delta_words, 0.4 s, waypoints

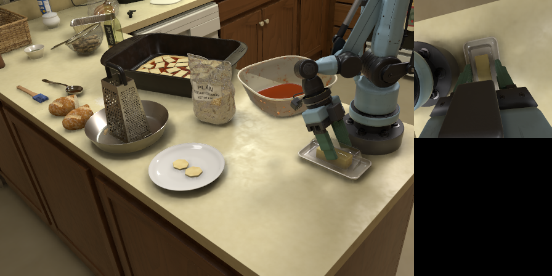R 265 624 833, 33 88 -34, -72 0 -70, 53. Camera 670, -5 56 83, 100 10 0

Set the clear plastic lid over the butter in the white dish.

R down 14 tipaway 0 close 10
